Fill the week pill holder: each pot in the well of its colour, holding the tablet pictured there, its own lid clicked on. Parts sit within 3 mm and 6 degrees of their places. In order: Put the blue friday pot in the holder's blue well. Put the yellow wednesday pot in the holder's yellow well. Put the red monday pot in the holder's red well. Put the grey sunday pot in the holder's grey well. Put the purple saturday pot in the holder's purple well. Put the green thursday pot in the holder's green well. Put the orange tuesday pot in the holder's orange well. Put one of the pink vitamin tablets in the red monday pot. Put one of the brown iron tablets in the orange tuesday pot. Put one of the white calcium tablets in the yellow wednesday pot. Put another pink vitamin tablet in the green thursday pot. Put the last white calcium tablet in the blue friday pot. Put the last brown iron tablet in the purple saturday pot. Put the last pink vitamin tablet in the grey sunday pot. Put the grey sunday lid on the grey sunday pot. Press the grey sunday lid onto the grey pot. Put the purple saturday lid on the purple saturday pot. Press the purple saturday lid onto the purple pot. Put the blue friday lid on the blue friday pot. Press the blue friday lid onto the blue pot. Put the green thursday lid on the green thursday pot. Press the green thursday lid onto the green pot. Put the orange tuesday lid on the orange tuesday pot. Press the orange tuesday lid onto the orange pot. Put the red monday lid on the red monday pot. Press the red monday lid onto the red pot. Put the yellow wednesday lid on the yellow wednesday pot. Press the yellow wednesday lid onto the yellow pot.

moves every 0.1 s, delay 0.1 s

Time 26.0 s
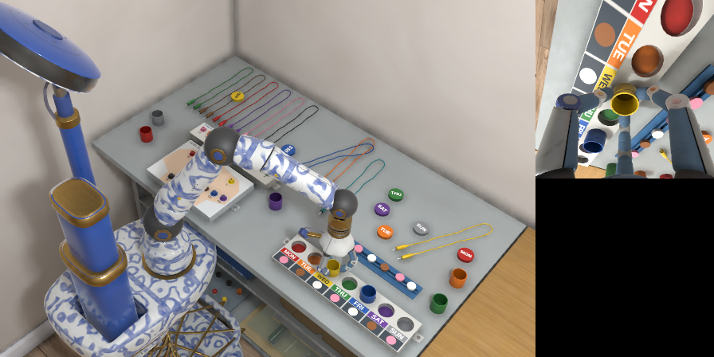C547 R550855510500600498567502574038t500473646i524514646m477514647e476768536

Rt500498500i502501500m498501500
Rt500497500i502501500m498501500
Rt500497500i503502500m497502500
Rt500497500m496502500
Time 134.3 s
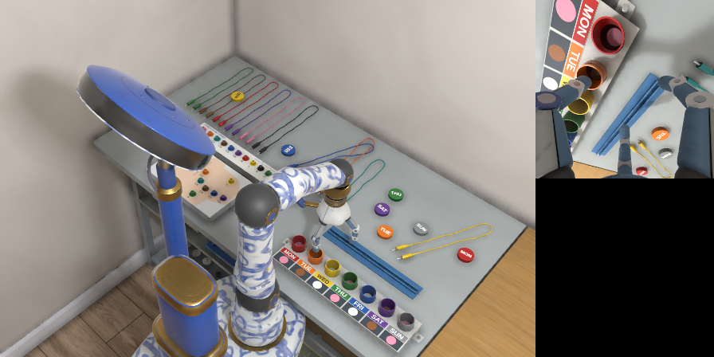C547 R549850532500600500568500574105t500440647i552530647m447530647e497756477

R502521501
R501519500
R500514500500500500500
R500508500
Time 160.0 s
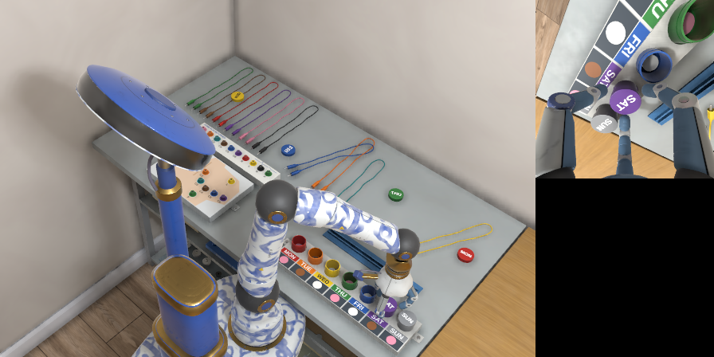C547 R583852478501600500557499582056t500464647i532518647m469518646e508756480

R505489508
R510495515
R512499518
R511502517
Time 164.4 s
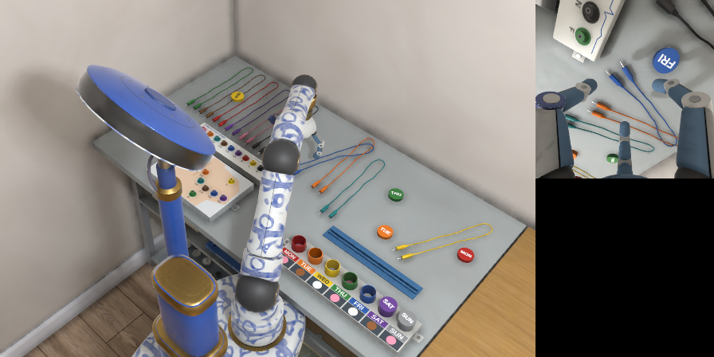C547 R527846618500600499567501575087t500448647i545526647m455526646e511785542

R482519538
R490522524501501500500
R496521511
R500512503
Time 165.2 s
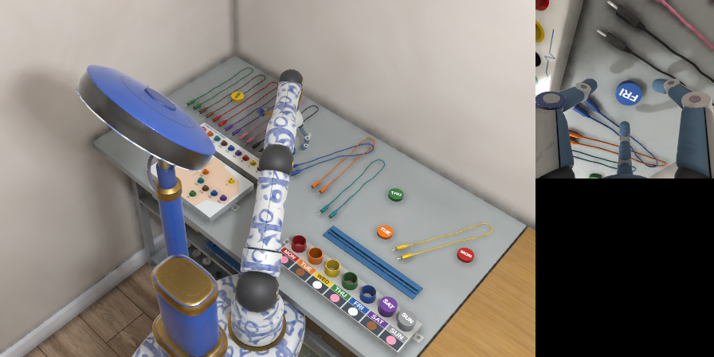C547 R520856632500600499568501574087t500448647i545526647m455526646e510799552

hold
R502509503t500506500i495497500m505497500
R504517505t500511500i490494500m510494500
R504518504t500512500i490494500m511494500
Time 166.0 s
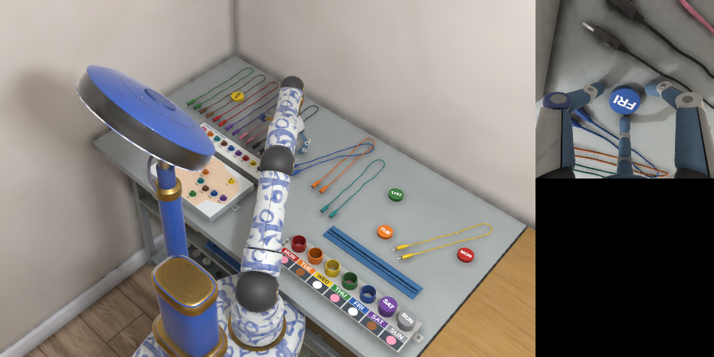C547 R522863634500600501568500574060t500462646i533519646m467519646e510800553

Rt500510498i487493497m512493497
Rt500502500i498499500m501499500
Rt500505501i497499501m503498501
Rt500502501i499499502m501500502
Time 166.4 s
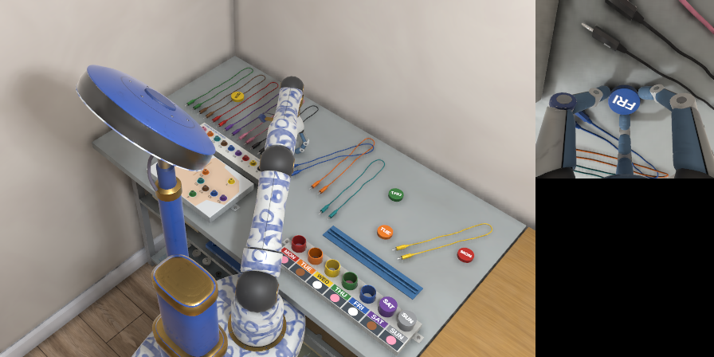C547 R522863634500600500568500574047t500468646i527516645m473516645e510800553

Rt500503500
Rt500504500i497498501m503498501
Rt500504500i496498500m504498500
Rt500499500i495497500m500501500
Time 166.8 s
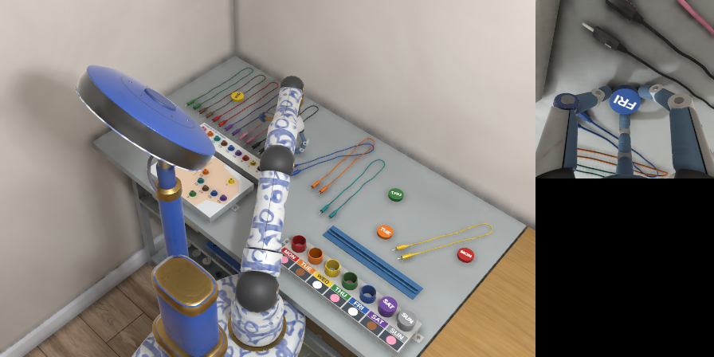C547 R522862634500600501568500574044t500471647i526515647m474515647e510800553

Rt500504499i494497498m506497498
Rt500509496i488493495m512493495
Rt500514495i484490493m518490493
Rm517490493
hold
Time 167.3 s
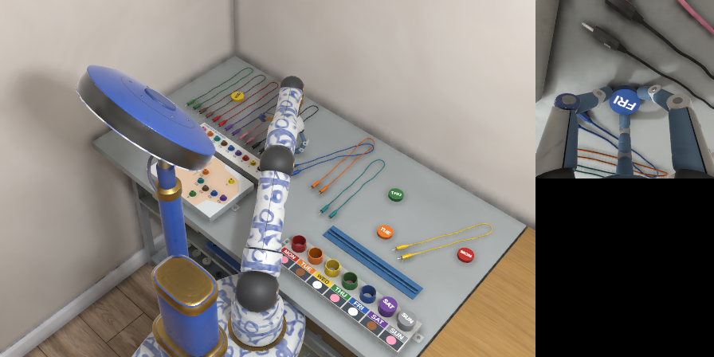C547 R522863634500600500568500574041t500472646i525514646m475515646e510800553

hold
R500489500
R501476498
R504464487500500499500
R509460475
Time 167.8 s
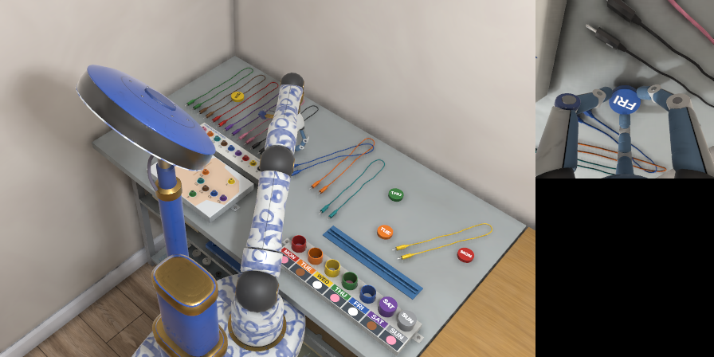C547 R522858634500600500568500574041t500472646i525514646m475515646e510800553

R514469461499499499500
R517484452499499499500
R518495447499499499500
R519498446499499499500
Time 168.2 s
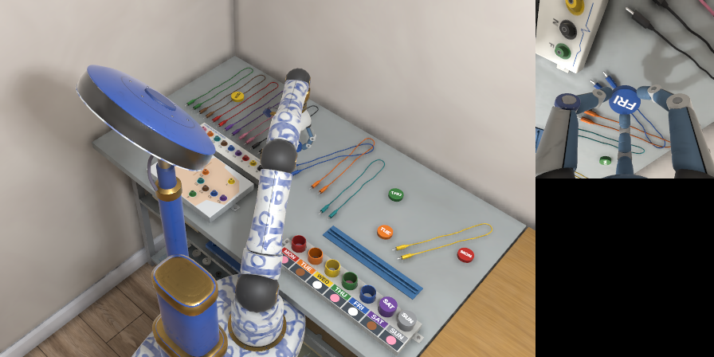C547 R528846616502600500567499574041t500472646i525514646m475515646e511777534

R520499446499498499500
R519499446499498498500i484492494m515490494
R519500446
R519500446499499499500
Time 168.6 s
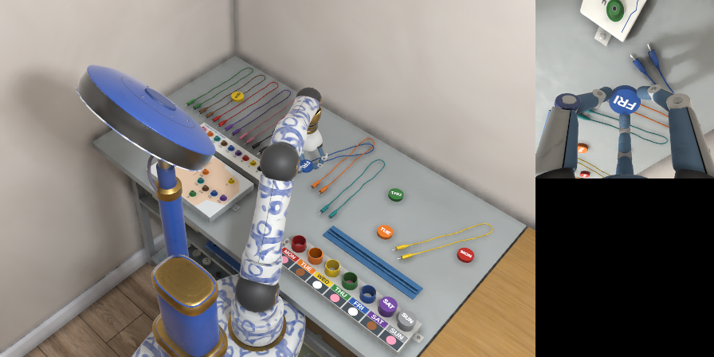C547 R536846593504600500565497576041t500472646i524514646m475514646e510764515

R520500447499499499500
R519499447498499498500
R519499446498498498500
R519499447
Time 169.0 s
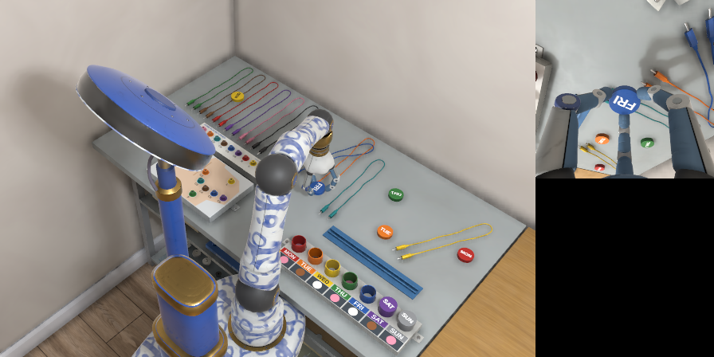C547 R543846570506600500564496577041t500472646i524514646m474514646e506758498

R520500447499499499500
R520500447499499498500
R519499446499498498500
R519499447
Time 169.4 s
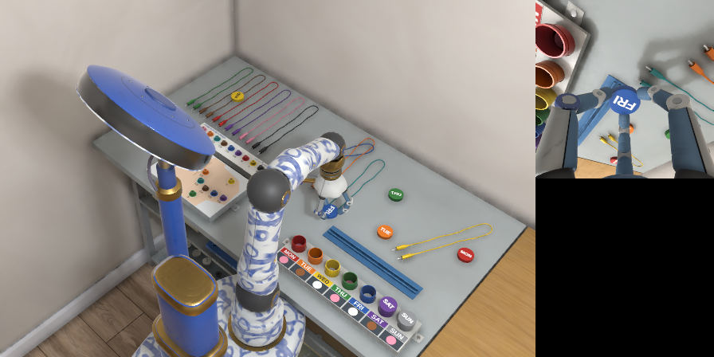C547 R551846548508600500562495579041t500472646i524514646m474514646e501756483

R520499447498499499500
R520499447498499498500
R520499447499499498500
R520499447499499498500
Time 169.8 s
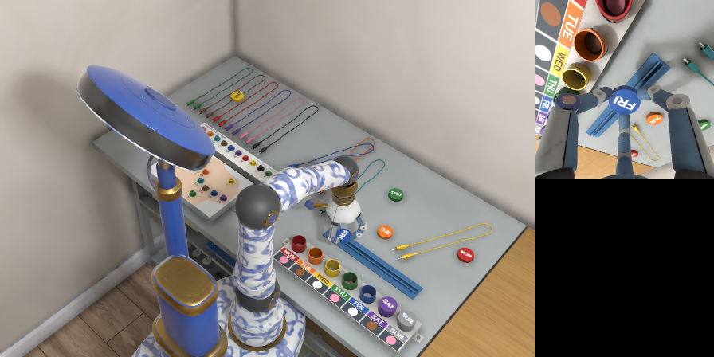C547 R559845525510599500560494580041t500472646i524514646m474514646e495756472

R520499448
R520499447498499499500
R519499451499499499500
R518499455499499498500
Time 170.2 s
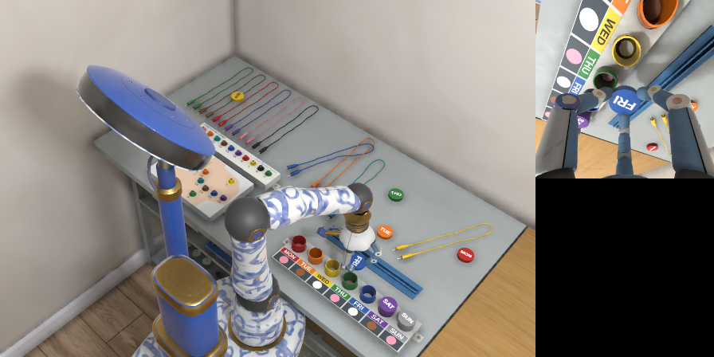C547 R567845502512599500559493581041t500472646i524514646m474514646e490757466

R514499465498499498500
R510499476
R506499488i486491494m517490493
hold
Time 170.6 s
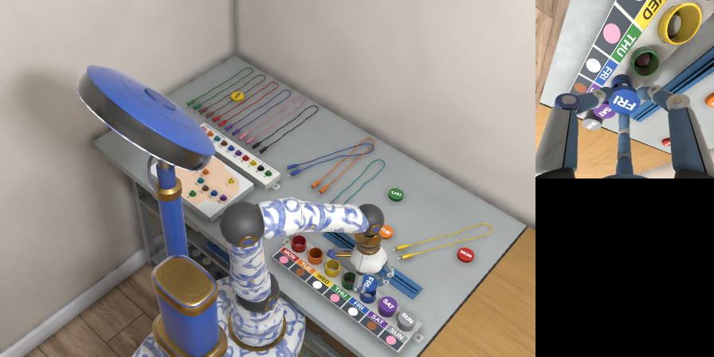C547 R571845489513599499557493582041t500472646i524514646m474514646e490757465

hold
hold
hold
R499506501500500499500
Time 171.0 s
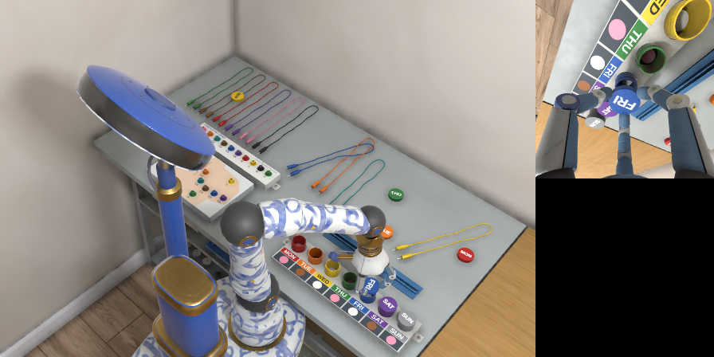C547 R572845489514599498558493582041t500472646i524514646m474514646e490757465

R497512502500499498500
R497512502
R499509501500500499500
R500507500
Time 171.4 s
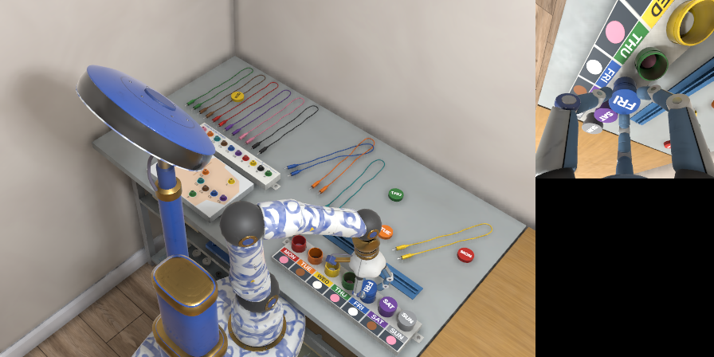C547 R571850489516599499557492582041t500472646i524514646m474514646e490757466

R500505500
R502503500
R503501500500500502500
R503501500501500504500
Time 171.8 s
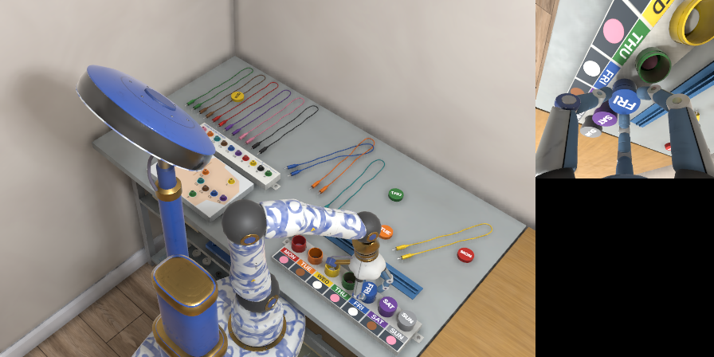C547 R572851489515599498557493582041t500472646i524514646m474514646e491757467

R502502500501500506500
R502503499501500508500
R502503500501500509500
R501502500500500506500
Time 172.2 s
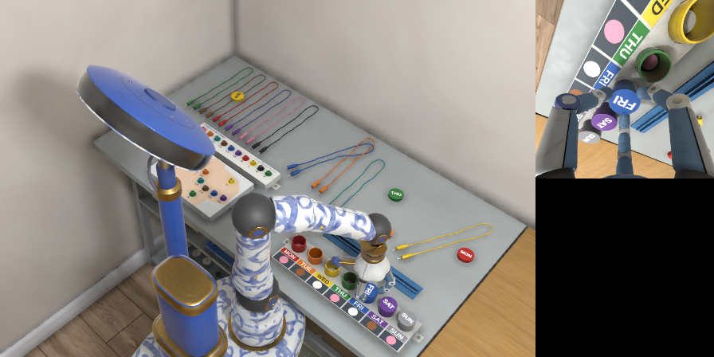C547 R572852489504600500558498582041t500472646i524514646m474514646e497756472

hold
hold
hold
Rt500510497i489494496m512492495
Rt500503499i496498499m504497499
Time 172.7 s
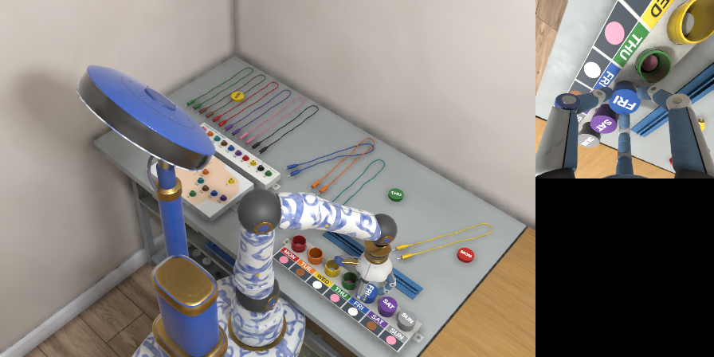C547 R572853489502600500558499582041t500472646i524514646m474514646e499756473

Rt500499500i501500500m499500500
Rt500499500i501500500m499501500
Rt500498500i501501500m499501500
Rt500498500i502501500m498501500
Rt500495500i505503500m496503500
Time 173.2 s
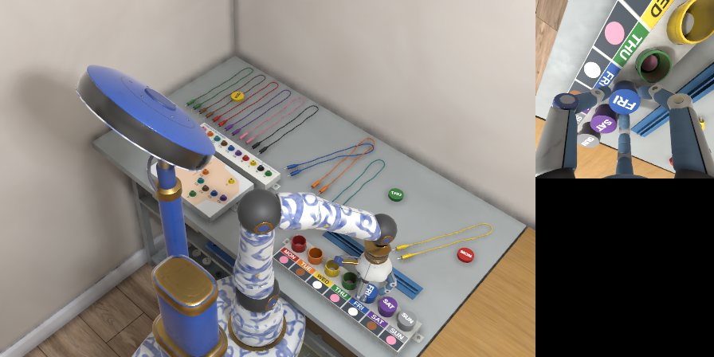C547 R572853489502600500558499582046t500469646i526515647m472515647e498756473

Ri505503500
hold
Rt500498500
hold
hold
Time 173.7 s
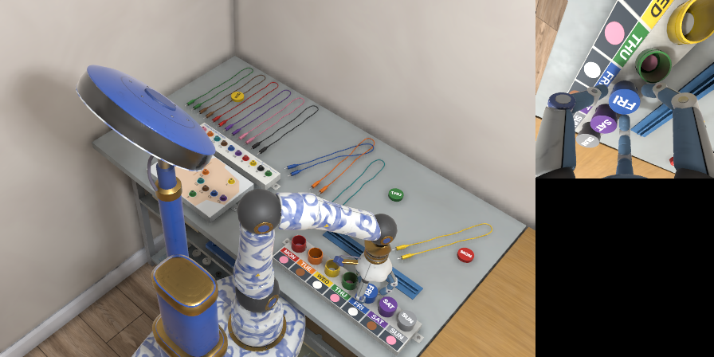C547 R572853489502600500558499582056t500464646i531518647m469518647e498756473

hold
R500493500500500502500
R501486501500500503500
R506488507
R510494514
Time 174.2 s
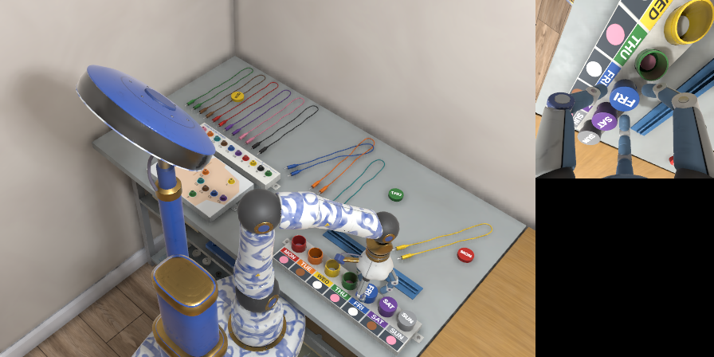C547 R572850489500600500558500582056t500464646i531518647m469518647e499756473

R512500517
R511503516
R507508509
R503511503
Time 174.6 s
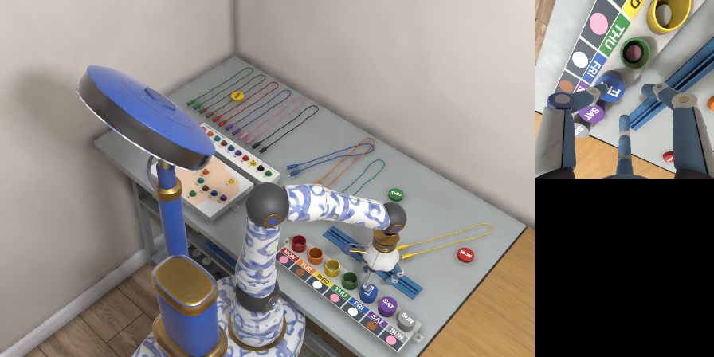C547 R577849496499600500558501582056t500464646i531518647m469518647e504756479

R500513500
R500516500
R500515501t500499502
R501513502
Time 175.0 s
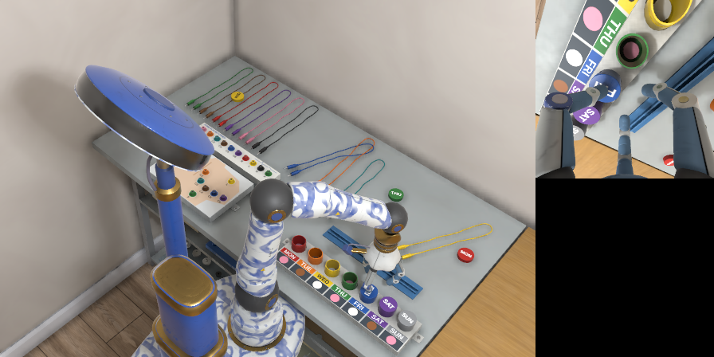C547 R577851496498600498558503582055t500465644i531518647m469518647e506756481

R501503502t500498504
R501495501t500498504
R500494500t500498503
Rt500499501
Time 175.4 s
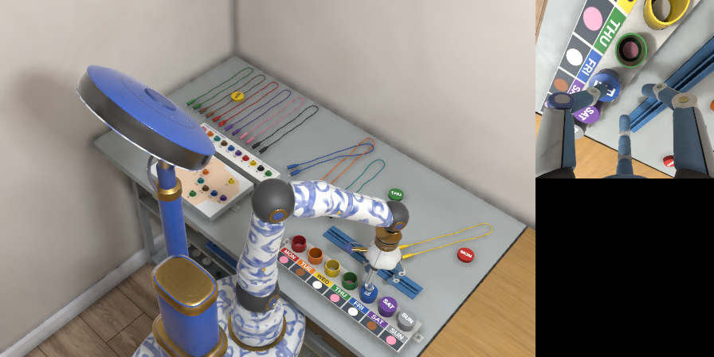C547 R578850496499600498558502582057t500463648i531518647m469518647e505756480

Rt500501499
R500499500
hold
hold
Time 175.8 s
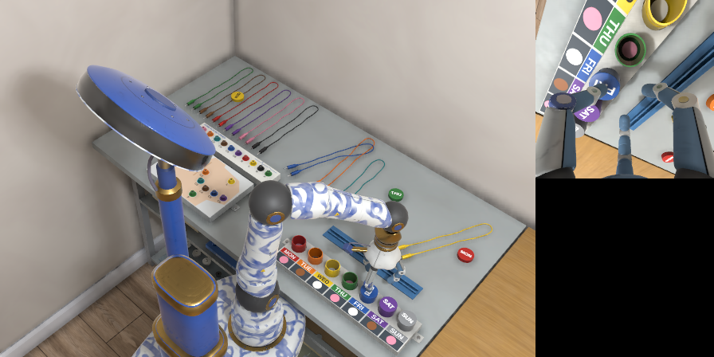C547 R577849496500600500558500582056t500464647i531518647m469518647e504756479

R502494508t500495500i504503500m496503500
R505489518t500489500i509506500m491505500
R509491532t500485500i513508500m487508500
R513496544m490506500
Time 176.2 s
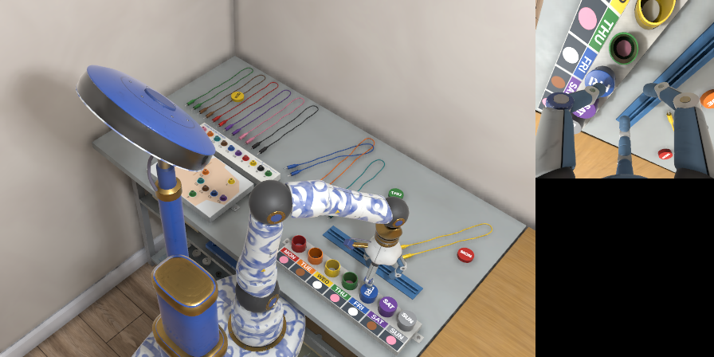C547 R579846502500600500558500582070t500456647i537521647m463521647e506756482

R514499550
R514499550
R514500551
R515501552e517511535
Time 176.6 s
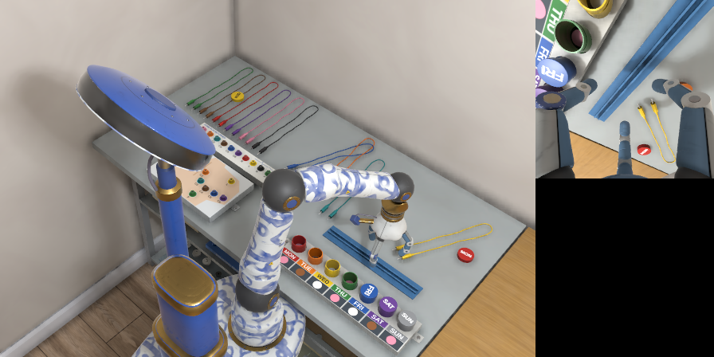C547 R585846522499600499558501582087t500448647i545526647m456526647e515759495

R515500551e516513536
R514500551
R515500550
R515500550
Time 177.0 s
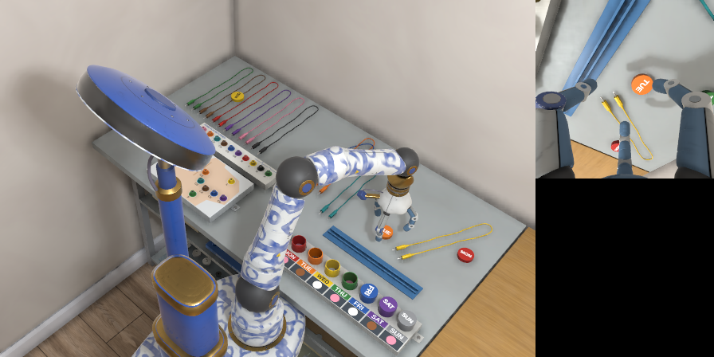C547 R591846544499600499557501582088t500448647i545526647m455526647e523766510

R515500551
R515501551
R515502551
R515504549
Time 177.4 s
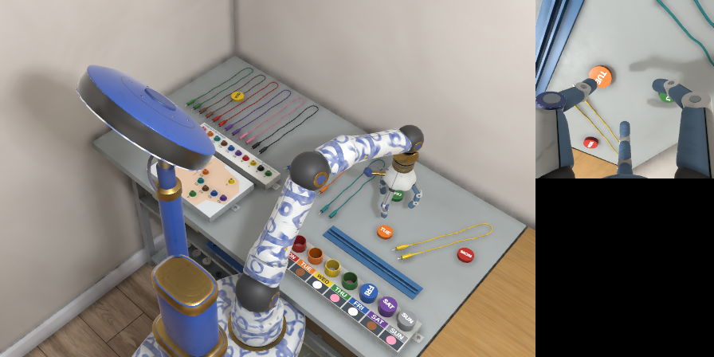C547 R598846566499600499557501582088t500448647i545526647m455526647e532777523

R513512543
R510519534
R507521521
R503519509
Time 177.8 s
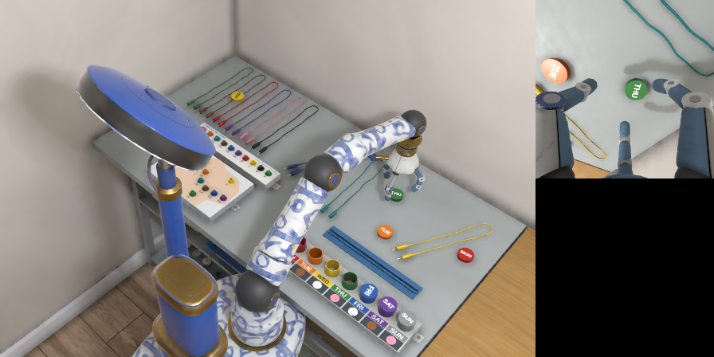C547 R603852583499600499557501582088t500448647i545526647m455526647e540790532

R501511502
hold
hold
hold
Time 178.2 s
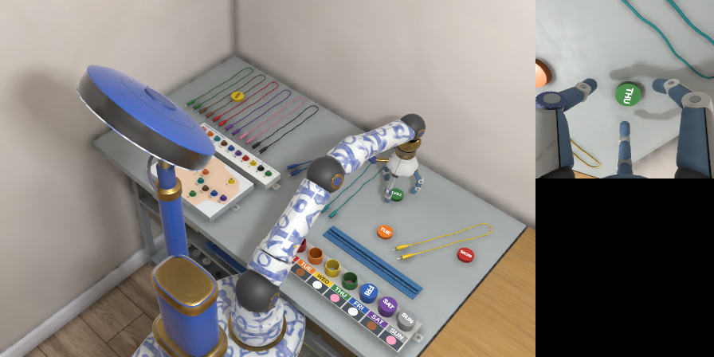C547 R603856584499600500557500582088t500448647i545526647m455526647e540790533

hold
R503509502t500502500i498498500m502498500
R505517505t500508500i493496500m507496500
R504518504t500512500i490494500m510494500
R501513501t500512500i490494500m510495500
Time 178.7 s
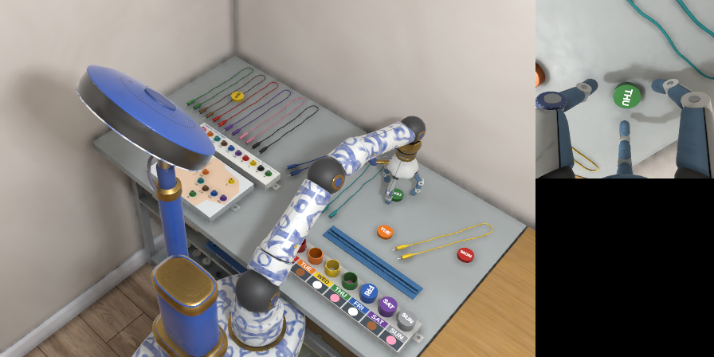C547 R604860585499600500557500582078t500453647i541524647m459524647e542793534

R500507500t500504499i495497499m505497499
Rt500502500i499499500m501499500
R499502500500500500500t500503500i498499500m502499500
Rt500509499i491495499m509495499
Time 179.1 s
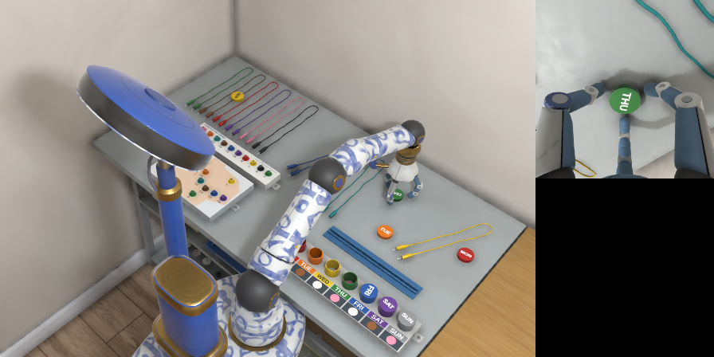C547 R605863585500600500557500582064t500460647i534520646m464520646e541793534

Rt500513497i485491496m516491497
Rt500514496i483490495m518490495
Rt500512496i486492495m515492495
R500500500t500511497i488493496m513493496
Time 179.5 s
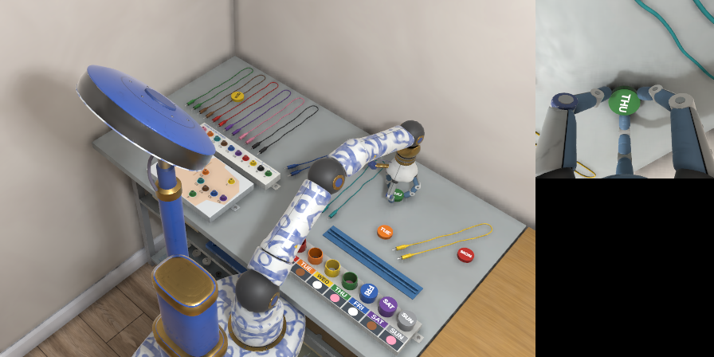C547 R604863585500600500557500582041t500471645i524514644m474515644e541793534

hold
Ri488493496
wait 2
R500489500
R500477499
R496465491500500499500
